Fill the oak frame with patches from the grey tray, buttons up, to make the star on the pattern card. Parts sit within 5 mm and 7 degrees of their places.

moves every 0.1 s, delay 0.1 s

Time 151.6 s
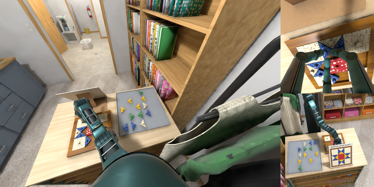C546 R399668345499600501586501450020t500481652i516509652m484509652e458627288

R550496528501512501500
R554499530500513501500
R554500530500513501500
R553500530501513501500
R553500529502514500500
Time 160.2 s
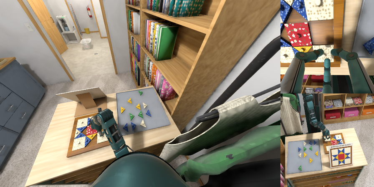C546 R437665320495600502594506465023t500480653i517510653m483510652e484648268

R561501517499529497500
R560504518499529498500
R560509518499529498500
R555513516499526498500
R547515513499522498500
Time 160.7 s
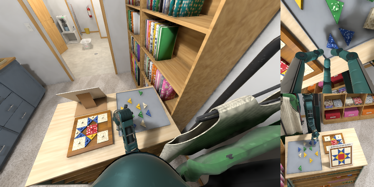C546 R469667329498600501563502422023t500480653i517510653m483510652e494650264

R533513510500516498500
R521511506500510499500
R510506503500505499500
hold
hold
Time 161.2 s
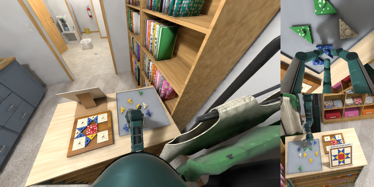C546 R485673334499600500540500408023t500480653i517510653m483510652e497650262

hold
hold
hold
R500507500t500506500i495497500m504498500
R500513500
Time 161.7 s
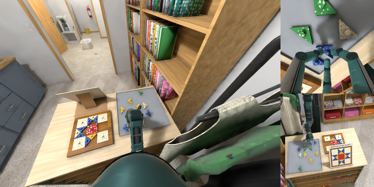C546 R485673334500600500540500408023t500480653i517510653m483510652e497650262

R500511500t500506500i495497500m504498500
Rt500505500i496497500m504497500
Rt500502499i497498499m503498499
Rt500506496i492495495m508495495
R500497500t500510494i486492491m513492492
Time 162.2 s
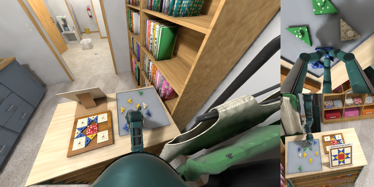C546 R485676334500600500540500408011t500487653i512507653m487507653e497651260

R500491500t500511494i486492491m514492491
R498484500500498500500
R494480499500495500500
R484480497500488500500
R474483496500480500500
